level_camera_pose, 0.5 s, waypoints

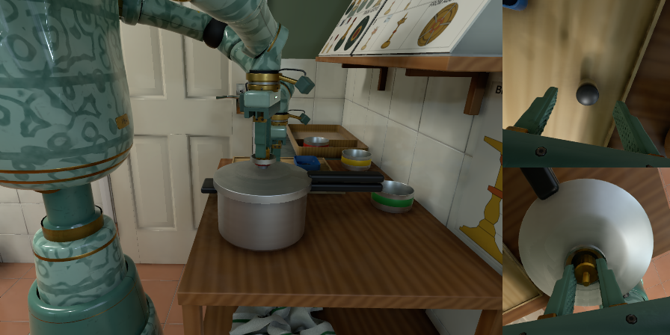R 26 180 619, 1 100 -1, -28 0 -96, 26. L 74 300 880, -1 100 0, 0 0 -100, 70. Base. Camera 1207, 0 33 94, 100 -1 0
R506545405501600499472500404026 L518575470499600500500500400070 B500500500

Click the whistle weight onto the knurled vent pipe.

R506545404501600499430500429001
